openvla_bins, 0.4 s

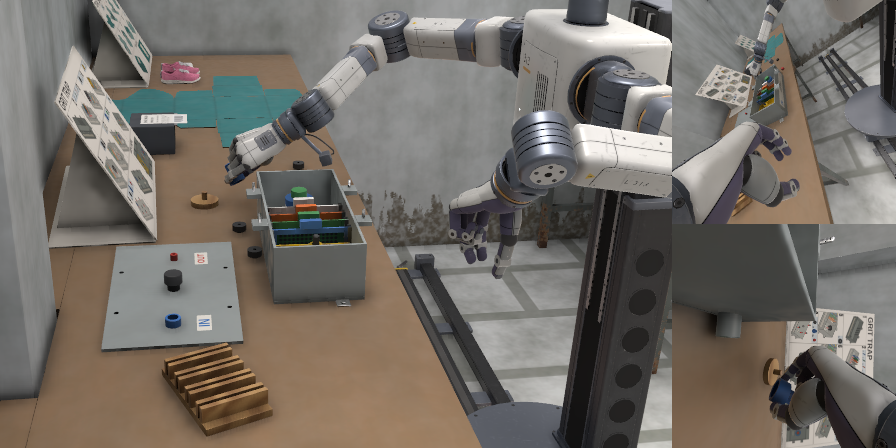R -214 -103 1941, -55 47 69, -64 29 -71, 18, tips 14 24 124, 15 70 125, 7 45 63, -10 42 56, -22 42 51. L 207 49 1224, -3 92 40, 43 38 -82, 35, tips 15 -22 125, 24 -71 125, 6 -72 126, -10 -40 66, -21 -39 59. Base. Camera 752, 3 -92 -40

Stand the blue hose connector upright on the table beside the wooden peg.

139 136 159 148 106 146 8 128 128 128 128 128 128 128 128 128 128 128 128 128 128 128 128 128 128 128 128 128 92 128 128 128 128 128 128 128 128 128 128 128 128 128 128 128 128 128 128
